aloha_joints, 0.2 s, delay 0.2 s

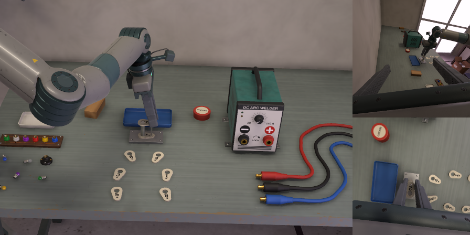R joints 21 62 -28 99 -128 85 -109, 536 -555 70, 14 -15 -98, -76 -66 -1, 21. L joints 18 0 -14 132 -127 90 -2, 508 -62 313, 32 -87 -37, -83 -45 34, 128. Torso joints 801. Camera -371 -1409 964, 62 53 -58, 66 -75 3
[0.307, -0.007, -0.240, 2.302, -2.217, 1.573, -0.032, 1.00, 0.363, 1.076, -0.497, 1.728, -2.231, 1.487, -1.906, 0.16, 0.801]

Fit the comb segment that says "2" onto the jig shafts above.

[0.308, -0.007, -0.241, 2.302, -2.217, 1.573, -0.032, 1.00, 0.360, 1.073, -0.499, 1.722, -2.235, 1.480, -1.908, 0.09, 0.801]
